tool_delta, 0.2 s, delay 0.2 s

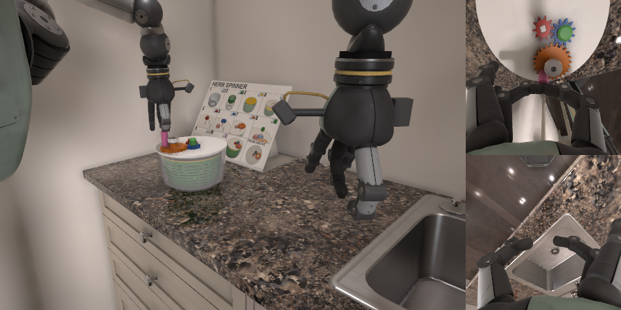R 138 187 367, -2 100 1, -1 -1 100, 30, tips 0 -25 129, 23 103 129, 0 22 131, -23 102 130. L -198 216 895, 1 100 1, 36 1 -93, 0, tips 0 8 125, 23 -78 145, 0 -4 126, -23 -81 144. Base. Camera 386, -1 31 95, 100 2 0

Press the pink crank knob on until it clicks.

R499505500500500500501t500500500i500500500m500500500r500501499 L502491473500499497530t500522511i500482489m500476511r500485490 B500500500
